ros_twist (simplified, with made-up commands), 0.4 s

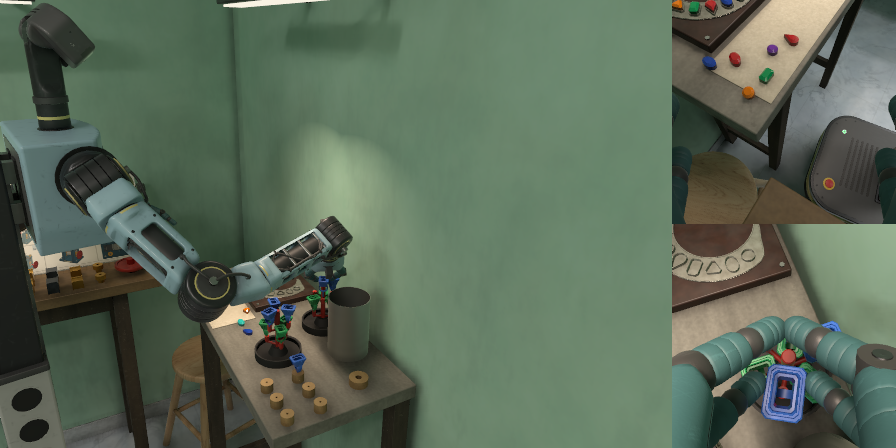R 561 -259 168, 33 61 -72, 88 -47 1, 0, tips 19 -6 131, 19 7 131, -19 20 131, -19 -19 131. L 312 282 156, 27 -76 -59, -93 -37 5, 112, tips 19 66 131, 19 -66 131, -19 -66 131, -19 66 131. Base. Camera -127 -1200 741, 57 74 -36, 80 -61 2

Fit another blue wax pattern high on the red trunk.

right_twist: {linear: {x: 0.003, y: 0.005, z: -0.010}, angular: {x: 0.01, y: 0.03, z: -0.07}}
right_gripper: {position: 0.000}
right_thumb: {thumb_x: 0.000, thumb_y: 0.000, thumb_z: 0.000}
right_index: {index_x: 0.000, index_y: 0.000, index_z: 0.000}
right_middle: {middle_x: 0.000, middle_y: 0.000, middle_z: 0.000}
right_ring: {ring_x: 0.000, ring_y: 0.000, ring_z: 0.000}
left_twist: {linear: {x: 0.000, y: 0.000, z: 0.000}, angular: {x: 0.00, y: 0.00, z: 0.00}}
left_gripper: {position: 0.112}
left_thumb: {thumb_x: 0.000, thumb_y: 0.000, thumb_z: 0.000}
left_index: {index_x: 0.000, index_y: 0.000, index_z: 0.000}
left_middle: {middle_x: 0.000, middle_y: 0.000, middle_z: 0.000}
left_ring: {ring_x: 0.000, ring_y: 0.000, ring_z: 0.000}
cmd_vel: {linear: {x: 0.000, y: 0.000}, angular: {z: 0.000}}
